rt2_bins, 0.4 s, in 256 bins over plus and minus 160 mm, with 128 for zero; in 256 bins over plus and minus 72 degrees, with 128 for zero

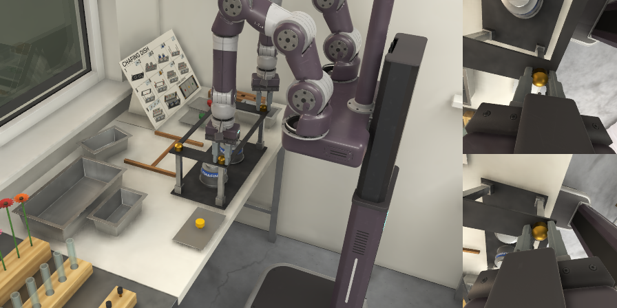R 308 -192 970, 0 0 -100, -90 -43 0, 27. L 307 182 968, 0 -2 -100, -99 -10 0, 27. Base. Camera -204 1395 1861, 31 -77 -55, -92 -39 4

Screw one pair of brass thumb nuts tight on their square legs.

0 128 128 129 128 128 128 204 128 128 128 128 128 128 203 128 128 128
